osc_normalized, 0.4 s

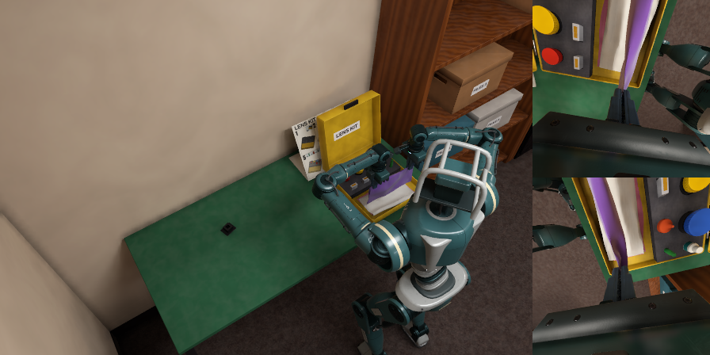R 387 -233 200, 0 0 -100, 100 -2 0, 3. L 388 -32 198, 0 1 -100, -100 0 0, 2. Base. Camera -501 901 1764, 58 -27 -77, -49 -87 -7

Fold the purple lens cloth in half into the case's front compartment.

[0.000, 0.000, 0.000, 0.000, 0.000, 0.000, 0.93, 0.000, 0.000, 0.000, 0.000, 0.000, 0.000, 1.00, 0.001, -0.147, 0.000]
